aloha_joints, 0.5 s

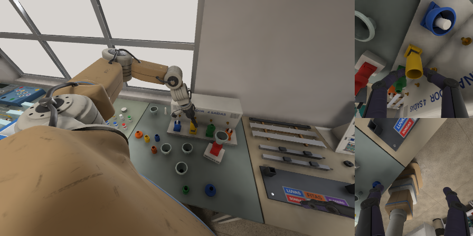R joints 136 18 -136 115 -44 33 -73, 337 -197 236, -10 3 -99, -27 -96 0, 126, tips 0 -74 146, 0 74 147. L joints 90 58 -105 104 -54 -11 17, 452 336 107, 34 -16 -93, 43 90 0, 32, tips 0 25 146, 0 -23 146. Torso joints 560. Base. Head 48 45. Camera 73 61 611, 47 52 -72, 74 -67 0
[1.573, 1.008, -1.826, 1.806, -0.950, -0.194, 0.303, 0.25, 0.000, 0.025, 0.146, 0.000, -0.023, 0.146, 2.382, 0.308, -2.382, 2.015, -0.771, 0.577, -1.275, 1.00, 0.000, -0.074, 0.146, 0.000, 0.074, 0.147, 0.560, 0.000, 0.000, 0.000, 0.830, 0.794]

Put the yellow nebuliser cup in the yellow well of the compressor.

[1.572, 1.003, -1.824, 1.812, -0.952, -0.199, 0.312, 0.13, 0.000, 0.015, 0.143, 0.000, -0.009, 0.142, 2.382, 0.307, -2.381, 2.016, -0.771, 0.577, -1.274, 1.00, 0.000, -0.074, 0.146, 0.000, 0.074, 0.147, 0.560, 0.000, 0.000, 0.000, 0.829, 0.794]
